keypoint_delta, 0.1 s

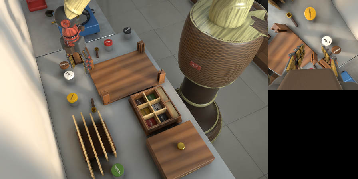R -258 797 701, 0 100 0, -96 0 28, 68. Base. Camera 917, 0 82 58, 100 0 0

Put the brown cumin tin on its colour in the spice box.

R456501529501501512496500493 B500500500
